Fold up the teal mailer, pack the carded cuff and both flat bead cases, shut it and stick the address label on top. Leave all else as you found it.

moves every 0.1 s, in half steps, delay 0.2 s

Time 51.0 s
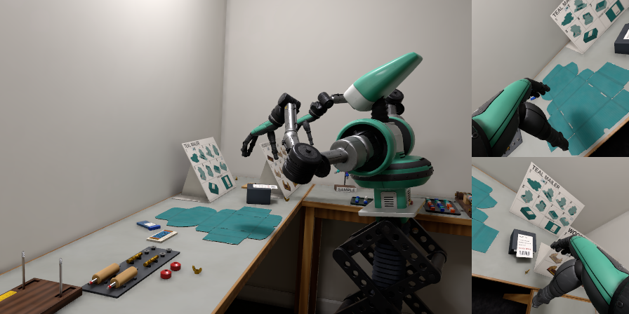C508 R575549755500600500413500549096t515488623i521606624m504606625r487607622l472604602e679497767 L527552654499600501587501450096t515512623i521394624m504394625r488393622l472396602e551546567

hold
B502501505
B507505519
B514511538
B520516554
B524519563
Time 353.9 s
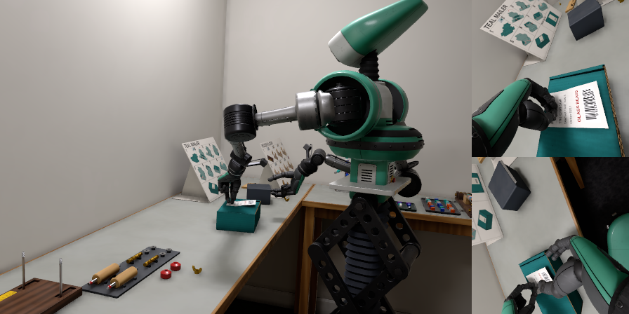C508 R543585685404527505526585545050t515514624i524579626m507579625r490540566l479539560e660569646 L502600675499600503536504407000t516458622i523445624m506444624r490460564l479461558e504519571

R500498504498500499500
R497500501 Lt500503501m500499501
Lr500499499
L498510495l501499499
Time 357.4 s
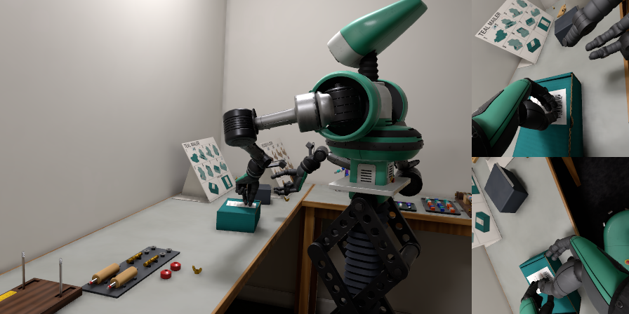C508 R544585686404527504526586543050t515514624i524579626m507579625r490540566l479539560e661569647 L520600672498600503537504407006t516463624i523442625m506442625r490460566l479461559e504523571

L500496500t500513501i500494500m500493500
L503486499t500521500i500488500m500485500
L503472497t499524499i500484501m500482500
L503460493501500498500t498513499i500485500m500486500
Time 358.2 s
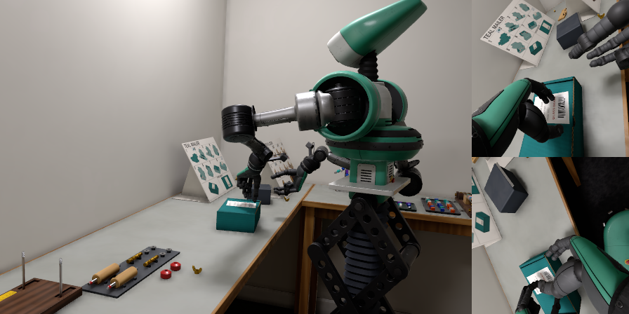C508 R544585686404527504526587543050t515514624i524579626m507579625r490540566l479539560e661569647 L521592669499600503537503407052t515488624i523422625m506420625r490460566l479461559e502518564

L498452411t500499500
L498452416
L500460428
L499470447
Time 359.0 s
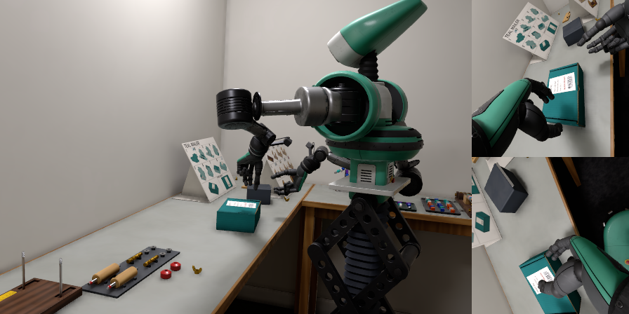C508 R544585686404527504526586543050t515514624i524579626m507579625r490540566l479539560e661569647 L519576642499600503537504407050t515486624i523421625m506421625r490460566l479461559e500508538

hold
hold
hold
hold
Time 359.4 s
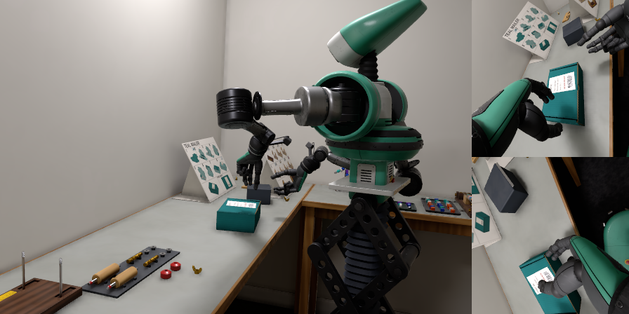C508 R544585686404527504526587543050t515514624i524579626m507579625r490540566l479539560e661569647 L519576642500600503537503407050t515486624i523421625m506421625r490460566l479461559e500508538

hold
hold
hold
hold
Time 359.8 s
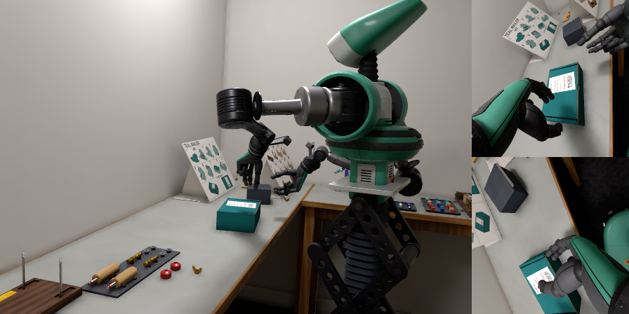C508 R544585686404527504526587543050t515514624i524579626m507579625r490540566l479539560e661569647 L519576642500600503537503407050t515486624i523421625m506421625r490460566l479461559e500508538

hold
hold
hold
hold
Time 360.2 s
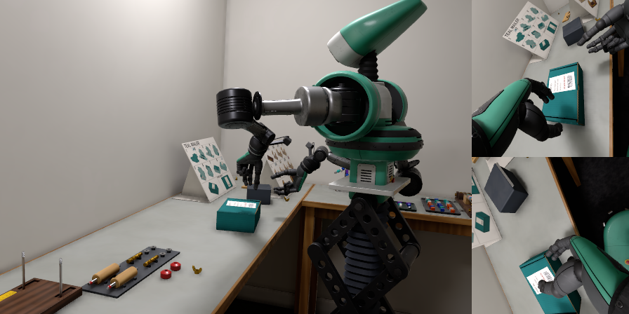C508 R544585686404527504526587543050t515514624i524579626m507579625r490540566l479539560e661569647 L519576642500600503537503407050t515486624i523421625m506421625r490460566l479461559e500508538

done
